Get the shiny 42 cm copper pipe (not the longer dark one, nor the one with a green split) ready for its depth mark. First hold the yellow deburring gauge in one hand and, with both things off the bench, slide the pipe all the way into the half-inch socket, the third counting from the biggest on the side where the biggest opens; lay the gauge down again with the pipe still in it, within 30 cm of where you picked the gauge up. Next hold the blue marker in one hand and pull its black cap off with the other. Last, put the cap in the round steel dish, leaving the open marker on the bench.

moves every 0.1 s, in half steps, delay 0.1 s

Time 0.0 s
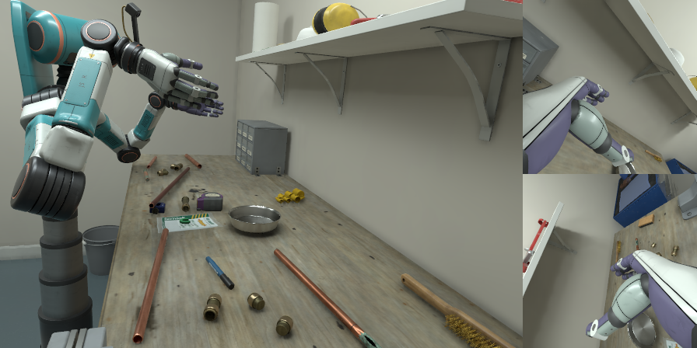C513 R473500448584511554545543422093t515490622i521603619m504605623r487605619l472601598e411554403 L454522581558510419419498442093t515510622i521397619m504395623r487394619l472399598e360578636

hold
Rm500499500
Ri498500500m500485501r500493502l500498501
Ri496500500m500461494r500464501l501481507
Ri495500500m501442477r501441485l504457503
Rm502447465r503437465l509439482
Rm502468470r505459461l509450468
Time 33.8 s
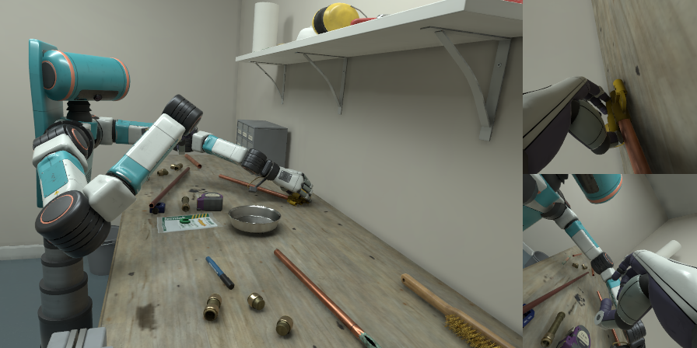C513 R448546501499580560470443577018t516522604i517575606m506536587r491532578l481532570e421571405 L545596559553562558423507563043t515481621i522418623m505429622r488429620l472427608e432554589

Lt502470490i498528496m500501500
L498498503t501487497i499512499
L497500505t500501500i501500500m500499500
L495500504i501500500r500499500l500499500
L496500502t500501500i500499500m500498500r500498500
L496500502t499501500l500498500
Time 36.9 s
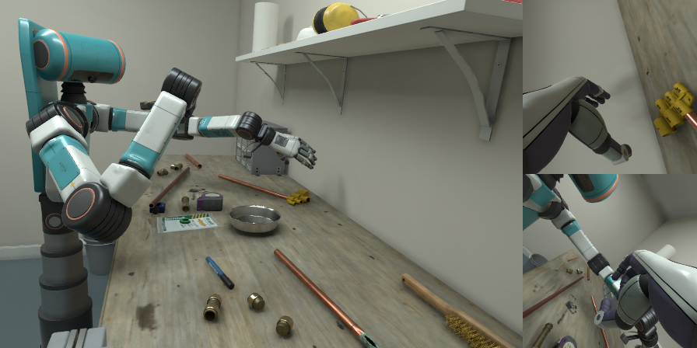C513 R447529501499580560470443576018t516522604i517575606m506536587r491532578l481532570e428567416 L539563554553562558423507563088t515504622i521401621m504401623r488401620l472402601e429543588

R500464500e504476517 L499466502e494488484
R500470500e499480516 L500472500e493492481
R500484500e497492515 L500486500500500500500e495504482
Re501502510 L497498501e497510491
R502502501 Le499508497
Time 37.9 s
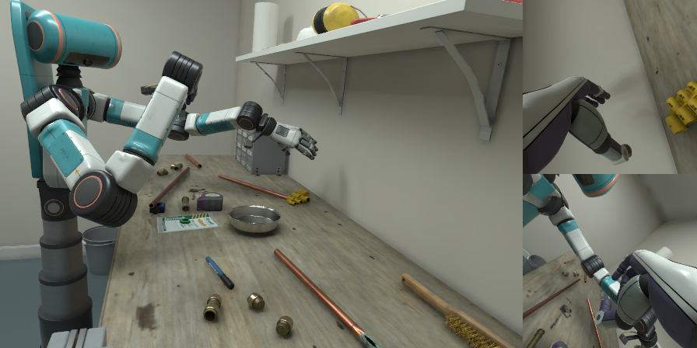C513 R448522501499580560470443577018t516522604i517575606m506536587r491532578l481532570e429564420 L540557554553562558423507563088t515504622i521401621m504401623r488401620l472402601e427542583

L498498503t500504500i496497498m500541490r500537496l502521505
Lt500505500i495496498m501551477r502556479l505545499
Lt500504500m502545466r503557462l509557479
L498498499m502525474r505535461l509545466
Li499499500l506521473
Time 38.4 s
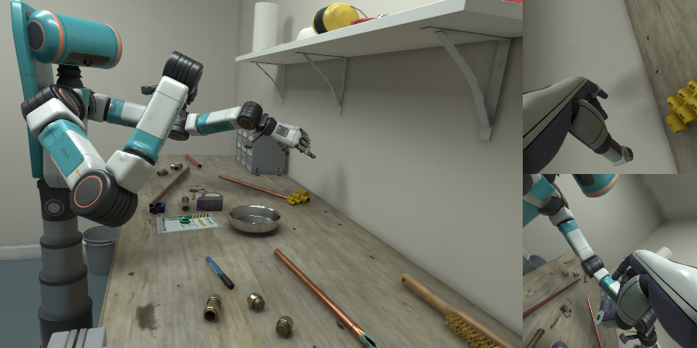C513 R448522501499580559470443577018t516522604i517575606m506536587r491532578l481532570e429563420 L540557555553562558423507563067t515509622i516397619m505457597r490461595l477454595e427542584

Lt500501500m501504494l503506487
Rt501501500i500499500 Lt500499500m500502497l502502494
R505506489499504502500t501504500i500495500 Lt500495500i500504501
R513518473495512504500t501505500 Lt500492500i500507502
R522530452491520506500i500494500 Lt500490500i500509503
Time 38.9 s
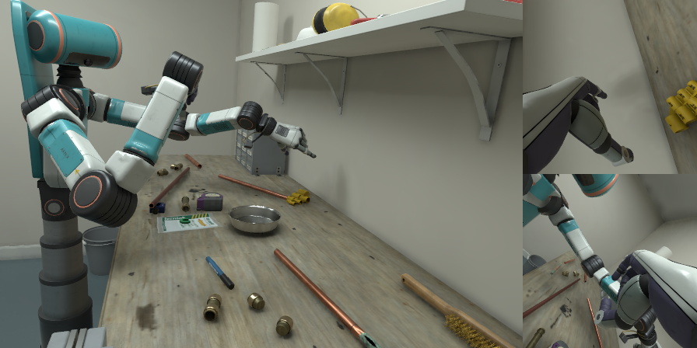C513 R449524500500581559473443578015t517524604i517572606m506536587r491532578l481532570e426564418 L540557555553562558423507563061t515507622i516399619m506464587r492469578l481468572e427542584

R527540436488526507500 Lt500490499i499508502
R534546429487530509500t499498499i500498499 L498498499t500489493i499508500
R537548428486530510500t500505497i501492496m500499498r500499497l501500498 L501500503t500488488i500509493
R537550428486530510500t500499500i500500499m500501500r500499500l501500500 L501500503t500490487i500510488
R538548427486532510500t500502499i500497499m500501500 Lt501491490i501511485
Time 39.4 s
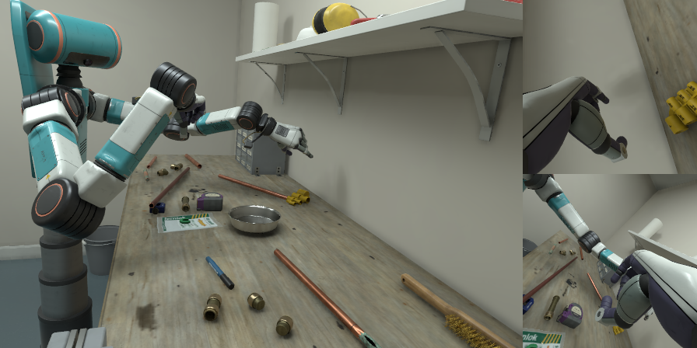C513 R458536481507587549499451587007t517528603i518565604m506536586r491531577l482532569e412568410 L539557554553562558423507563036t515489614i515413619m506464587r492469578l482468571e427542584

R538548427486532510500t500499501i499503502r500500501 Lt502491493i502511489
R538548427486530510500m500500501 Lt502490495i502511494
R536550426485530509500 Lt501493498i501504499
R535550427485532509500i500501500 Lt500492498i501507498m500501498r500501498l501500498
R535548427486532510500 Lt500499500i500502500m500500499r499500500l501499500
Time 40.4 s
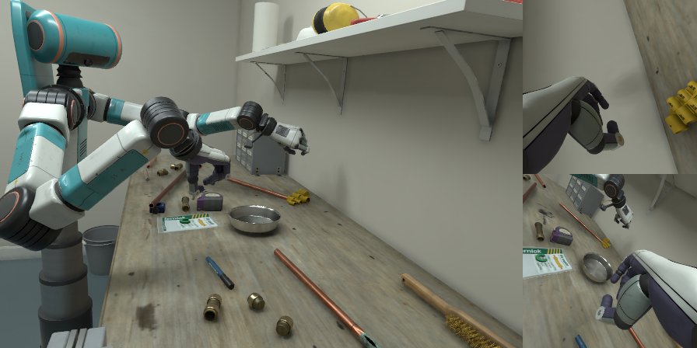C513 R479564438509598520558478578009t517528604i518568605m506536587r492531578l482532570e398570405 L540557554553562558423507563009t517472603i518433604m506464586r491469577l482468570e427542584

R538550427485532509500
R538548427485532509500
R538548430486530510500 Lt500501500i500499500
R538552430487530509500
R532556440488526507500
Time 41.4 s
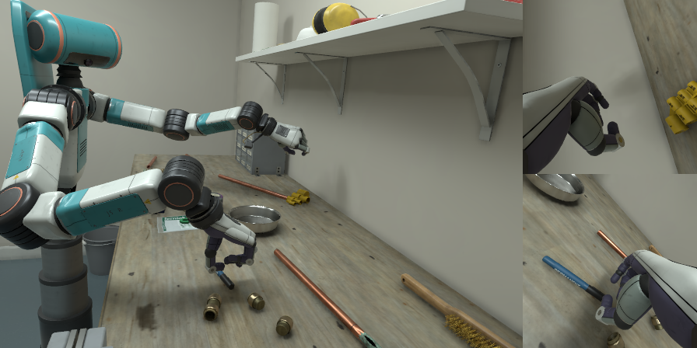C513 R494594409500600500587500549009t517528604i518568605m506536587r492531578l482532570e398569404 L540557554553562558423507563011t517474604i517431605m506464587r491469578l481468570e427542584

hold
R501498503
hold
R499498502
R497500501
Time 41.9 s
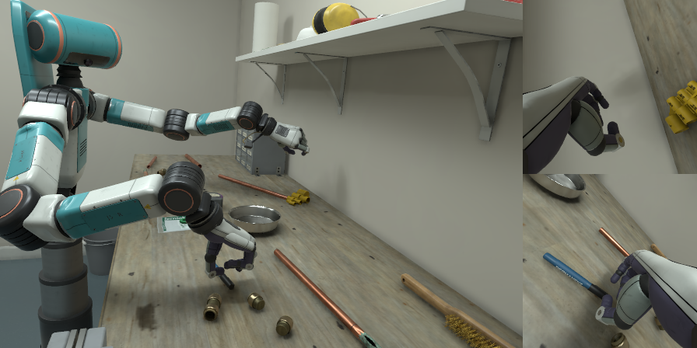C513 R495595409500600500587500549009t517528604i518568605m506536587r492531578l482532570e398570404 L540557554553562558423507563011t517474604i517431605m506464587r491469578l481468570e427542584

R498506499
R498508499498502499500
R498510499
R498508499
R497508501
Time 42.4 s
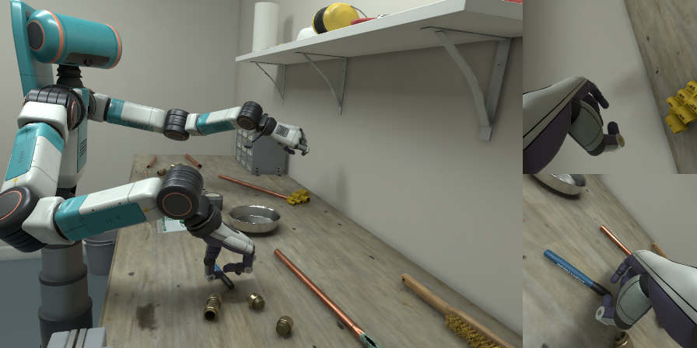C513 R494597409500600500587500548009t517528604i518568605m506536587r492531578l482532570e397571405 L539557554553562558423507563011t517474604i517431605m506464587r491469578l481468570e427542584

R497510501
R500510500
R500510500
R498508499
R496508500
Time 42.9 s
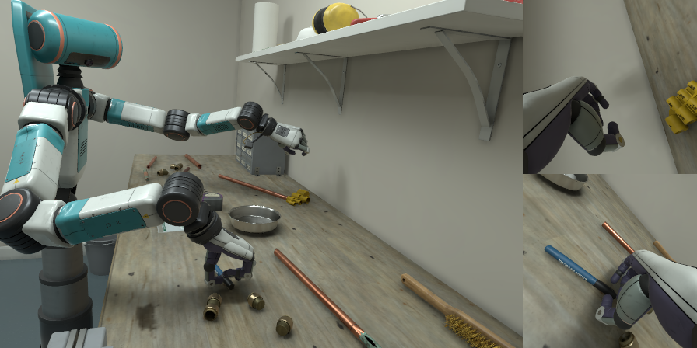C513 R494600409500600500588500548009t517528604i518568605m506536587r492531578l482532570e396572405 L539557554553562558423507563011t517474604i517431605m506464587r491469578l481468570e427542584

R499508502
R503510502
R502508501
R499508502
R499512502
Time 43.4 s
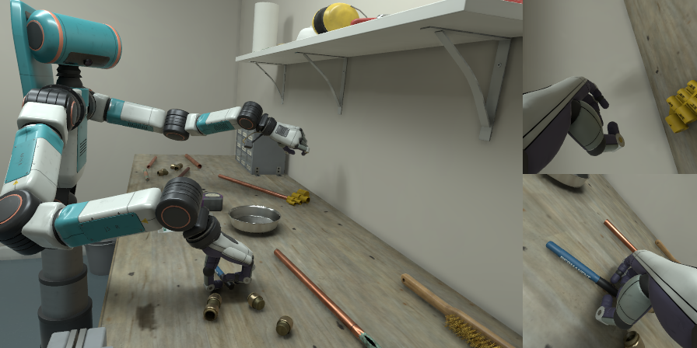C513 R494602409501600500587499548009t517528604i518566604m506536587r492531578l482532570e397573406 L539557555553562558423507563011t517474604i517431605m506464587r491469578l481468570e427542584

R500500500i499502501 L500500500
R497498498i499503502 L501500498
Ri499503502
hold
hold
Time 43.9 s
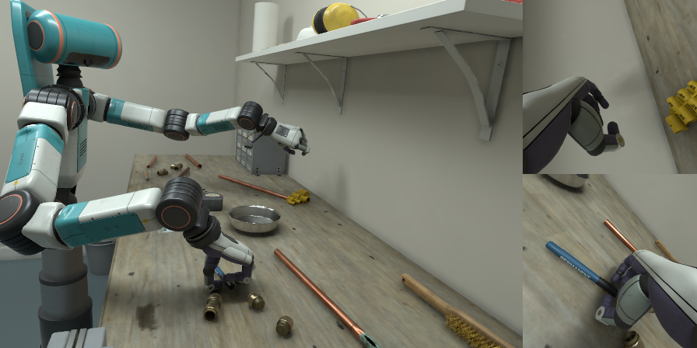C513 R494602409501600500587500549009t517528604i518568605m506536587r492531578l482532570e397573406 L540557554553562558423507563011t517474604i517431605m506464587r491469578l481468570e427542584

hold
Rt501501500i500500501
Rt500505500i500496500
hold
Rt500504500i501495499
Rt500502500i501495499
hold
Rt500501500i500496499
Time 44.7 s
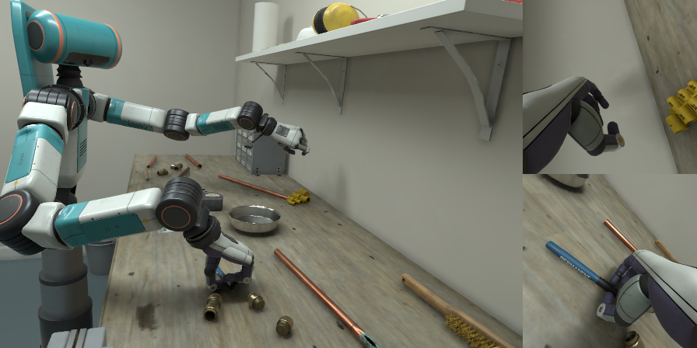C513 R494602409500600500587500549001t517533604i519562604m506536587r492531578l482532570e397573406 L540557554553562558423507563011t517474604i517431605m506464587r491469578l481468570e427542584

R497500501t500501499i500497499
R497502501t502513493i503487492m500499497r500499497l501500498
R500504500t503523485i505479484m500498496r500499496l501499496
R500504500t504526482i504477480m500498496r500499496l502499496
R498504499t505526482i502477480m501498496r500499496l502499496 L497498501
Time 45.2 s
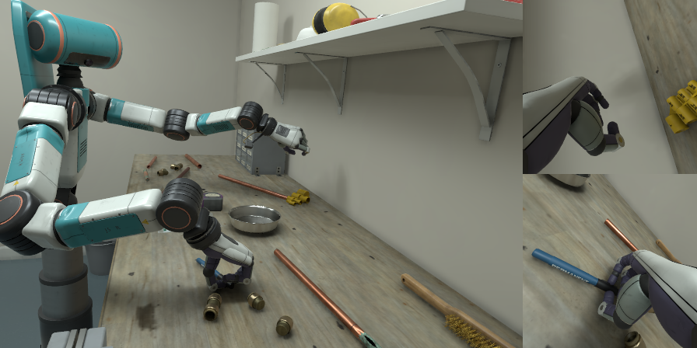C513 R494602409500600500587500549000t516535602i522558602m506535584r492530576l482531567e397573406 L539557555553562558423507563011t517474604i517431605m506464587r491469578l481468570e427542584

R500504500t506527481m501498496r500499496l502500496
R498506499t506527482m500499496r500499496l501499496 L501500498
Rt506527481m500499496r500499496l501499496
R498506499m500499496r500499496l500499496
Rt505526480m500499496r500499496
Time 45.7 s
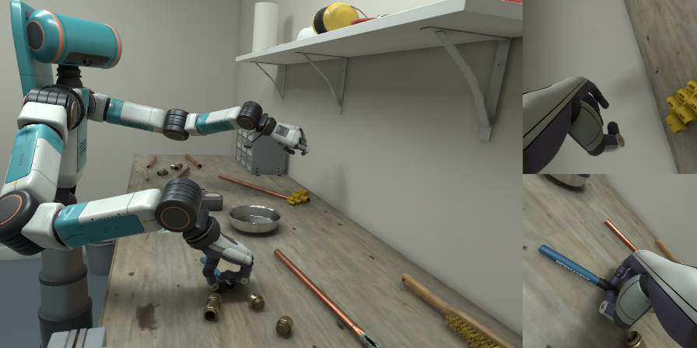C513 R494602409501600500587500548000t517536603i519559603m507533578r492529571l484530561e396573406 L539557555553562558423507563011t517474604i517431605m506464587r491469578l481468570e427542584

Rm500499496r500499496
R500504500m500499496r500499496l500501499
hold
Rm500500497r500500497l500501499
hold
hold
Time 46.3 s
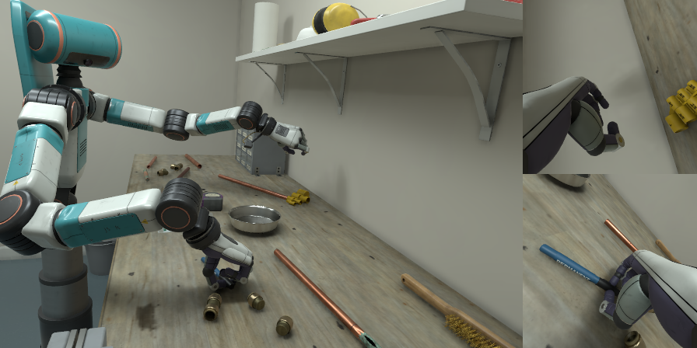C513 R494602409500600500587500549000t517536603i519559603m507532572r492528566l483531557e396573406 L539557555553562558423507563011t517474604i517431605m506464587r491469578l481468570e427542584

Rm500501498r500501498 L501500498e501492503
Le502478508
L500498500e502466516
Le502462516
Le501462513
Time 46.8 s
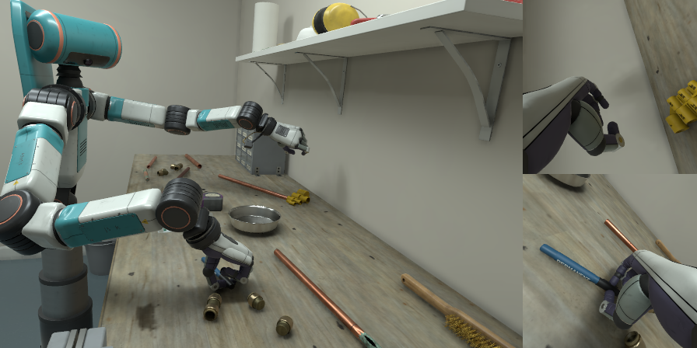C513 R494602409500600500587500549000t517536603i519559603m507533570r492528565l483531557e396573406 L540557555553561558423507563011t517474604i517431605m506464587r491469578l481468570e428536587

Le502460508
Le500460507
R500504500 L502500501e501466503
R500504500 L501500503
hold
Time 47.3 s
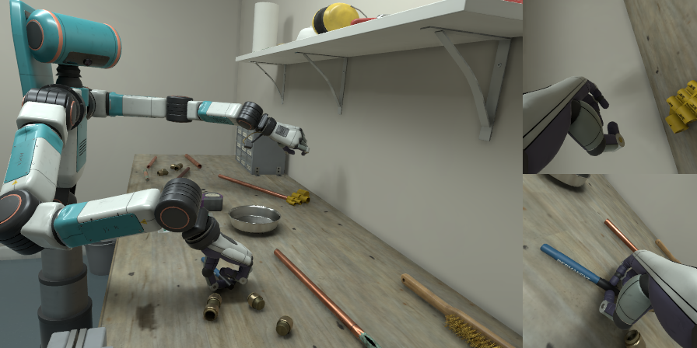C513 R494602409500600500587500549000t517536603i519559603m507533570r492528565l483531557e396573406 L539557554553561558423507563011t517474604i517431605m506464587r491469578l481468570e428527588

hold
R502504501 L500500500
hold
R498504499 L499500497
hold
R497494501 L498500499498498499500
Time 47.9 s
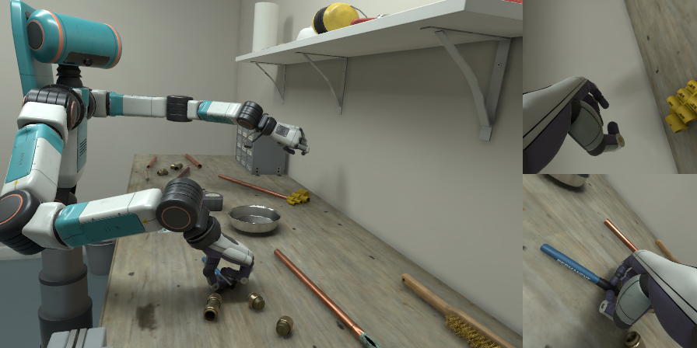C513 R494602409501600500587500549000t517536603i519559603m507533570r492528565l483531557e397573406 L539557555553562558423507563011t517474604i517431605m506464587r491469578l481468570e428527588

R497474501 L493500500492496497500
R503450509t505526478r500500498 L486500500485494497500
R508440529499502502500 L478502500480490494500
R516446553501504503500 L476504501476488494500
R524464577501504503500 L474502500474488493500
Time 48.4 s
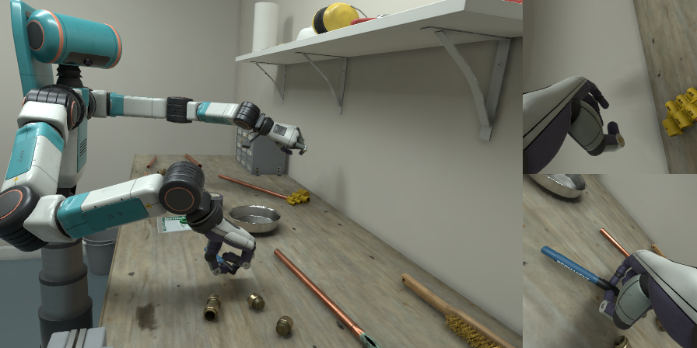C513 R496592413500600499588501548000t518536604i519559603m507533570r492528564l483531557e400568404 L536558554552567553419518557012t517474604i517431605m506464587r491469578l481468570e426530594

R525476595498504503500 L474500500474486493500
R528482601498506503500 L474502500474486493500
R530488601500506504500 L475506498474488493500
R529488599500506504500 L473504497474488493500e490518522
R528486601501506503500 L472504499473486494500
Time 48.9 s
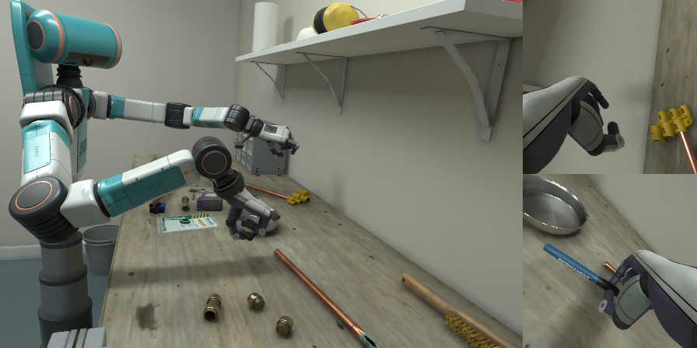C513 R503587440495600498590506543000t518537604i519560604m507533570r492528564l483531557e413566409 L529559554551575541415536539012t517474604i517431605m506464587r491469578l481468570e423537601

R529486602501506503500 L474504500473486494500
R531486603498504503500 L474504500474488493500
R531486603498504503500 L473504501474488493500
R530484605500506504500 L472504503474486493500
R528486604500506504500 L471504500474486493500
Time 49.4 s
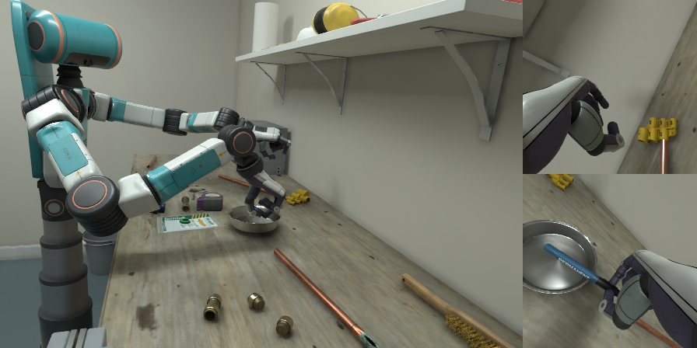C513 R512583468491600497592510538000t518537604i519560604m507533570r492528564l483531557e431568427 L522560553552581527415549517012t517474604i517431605m506464587r491469578l481468570e419545606

R526486600499506502500 L471504498474486493500
R529486602499506502500 L472506499471486493500
R531486603500504504500 L476508501471486493500e486528507
R531486606500504504500 L477508502474486493500e486526507
R529486602499506502500 L481512497476488494500
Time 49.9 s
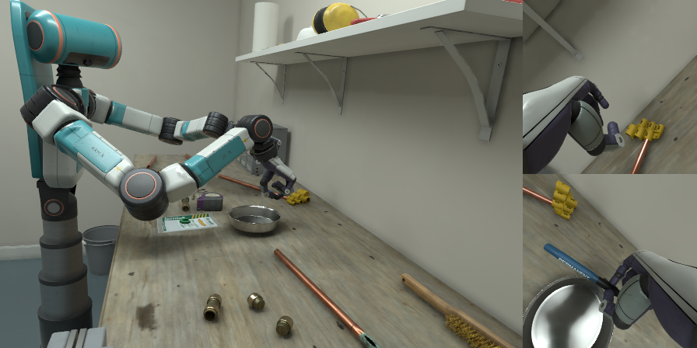C513 R520579497486599496593515533000t518537603i519560604m507533570r492528564l483531557e446565450 L514562552555582512418557491012t517474604i517431605m506464587r491469578l481468570e415553608

R528488597498506503500 L489522488476488494500
R523488582 L502524482482490495500
R518490561499502502500 L512524482492496497500
R510494535 L513518484
R502498516501502498500 L507510490
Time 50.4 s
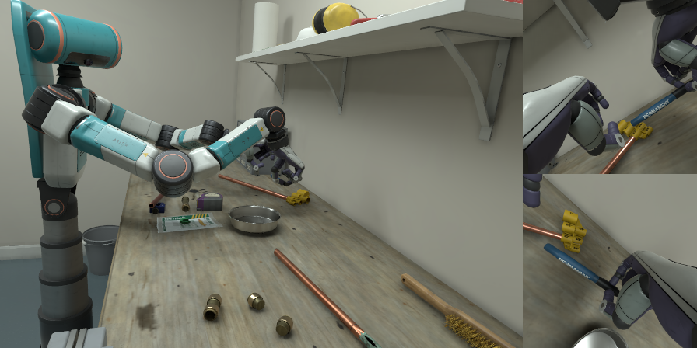C513 R526576519483598495594518529000t518537603i519560604m507533570r492528564l483531557e453558469 L514568549558581503422557476012t517474604i517431605m506464587r491469578l481468570e415560604

hold
R499498497
hold
hold
hold
L508512491496498500500
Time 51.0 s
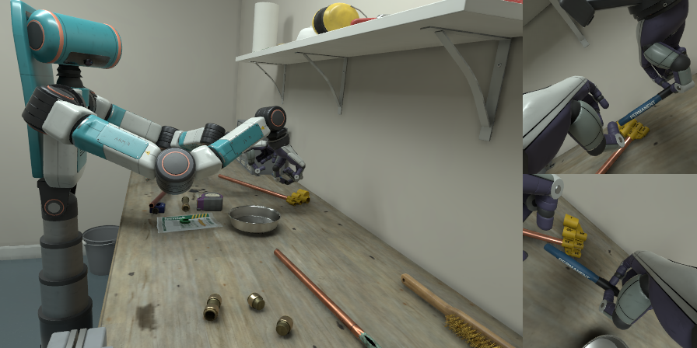C513 R527576520483599495594517529000t518537603i519560604m507533570r492528564l483531557e453558469 L515569548558581503422557476012t517474604i517431605m506464587r491469578l481468570e415560603

L516524482492494497500
R500500500 L520526477
L520524480498498499500
L517520485e509500479
L515516488
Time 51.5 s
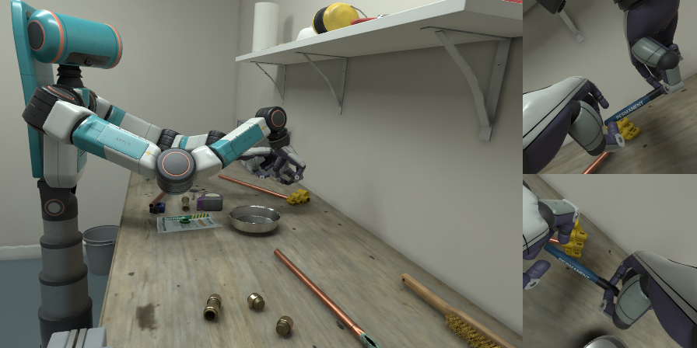C513 R527577520483599495594517529000t518537603i519560604m507533570r492528564l483531557e453559469 L519575544559581502423557472012t517474604i517431605m506464587r491469578l481468570e417563596

L510508492
hold
L498498499
hold
hold
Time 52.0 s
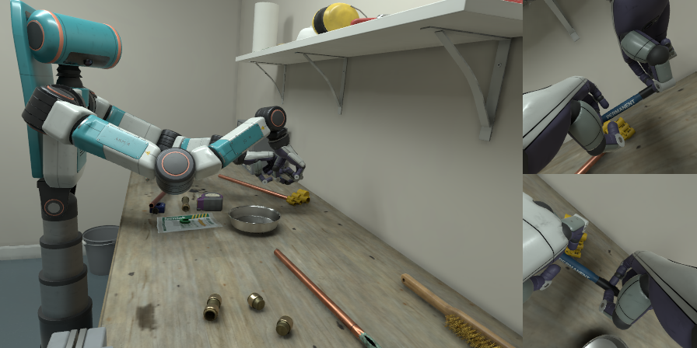C513 R527576520483599495594517529000t518537603i519560604m507533570r492528564l483531557e453558469 L521577542559581502423557472012t517474604i517431605m506464587r491469578l481468570e417563595

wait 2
Lt500498500i500502500
Lt500495500i500505500
hold
Li501505499
Li501505499
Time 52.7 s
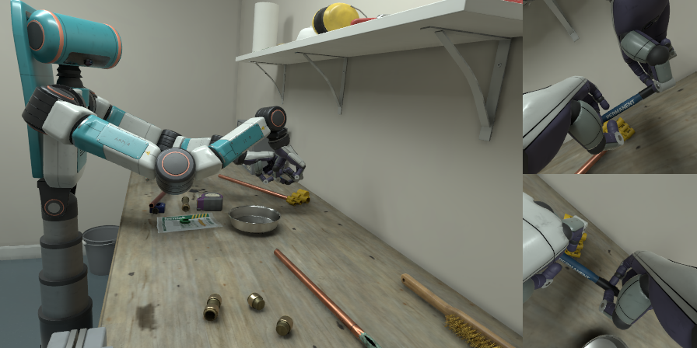C513 R527577520483599495594517529000t518537603i519560604m507533570r492528564l483531557e453558469 L521577542559581502423557472005t517470604i518435605m506464587r491469578l481468570e418563595

Lt501499500i501505499
Lt501498500i501505499
Lt500497500i500505499
L497498501t500496500i501505499
Lt500496500i501505499
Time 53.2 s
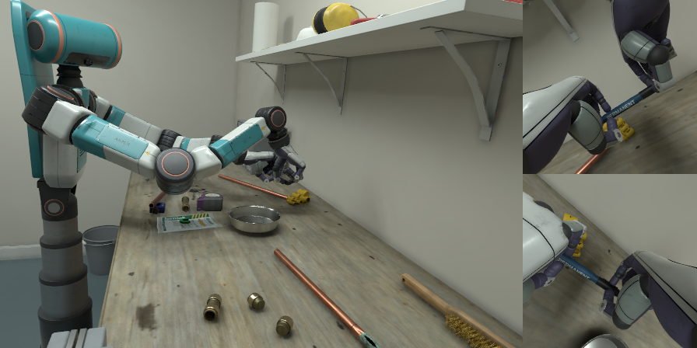C513 R527576519483599495594517528000t518537603i519560604m507533570r492528564l483531557e452558469 L521577541559581502423557472000t518467604i519442604m506464587r491469578l481468570e417563594

Lt500496497i501505497m500500499r500500499
R499498502 L499498502t502485490i503514489m500501497r500501496l501500497
Lt503479485i504518484m500502496l502501496
Li504517486m500502496r500501496
Lt503477484i505519484m500502496r500501496l502500496
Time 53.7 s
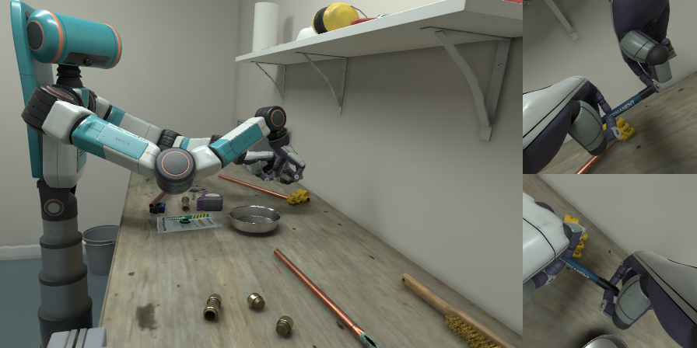C513 R527576520484599495594517529000t518537603i519560604m507533570r492528564l483531557e453558469 L521577542559581502423557472000t518464604i519444603m506465584r492470575l482469567e417563595

Li505520483m500502496r500501496l502500496
Lt503477482m500501496r500501496
Li505521481m501501496r500501496l501501496
Lt504476481m501501496r500501496l500500497
hold
Lt504476479i506522480m500500497r500500496l500500498
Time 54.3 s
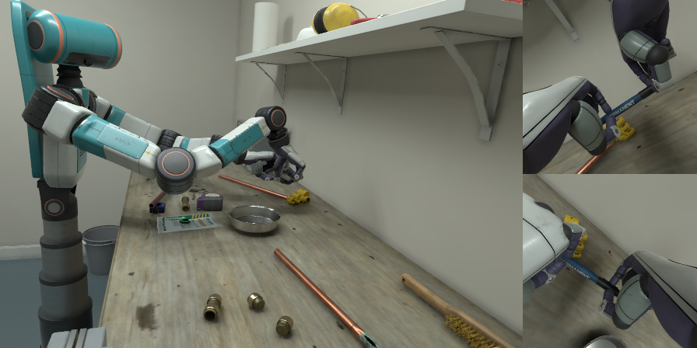C513 R527576520484599495594517529000t518537603i519560604m507533570r492528564l483531557e453558469 L521577542559581502423557472000t518463605i520444604m507468576r492471568l483469560e417563595

hold
Lt504475478i506523479m500500497r500500497
hold
Lt504474476i506524477m500500497r500500497l501499499
L499498497
L499498494t504473475i506524476m500500498r500500497
R497498498
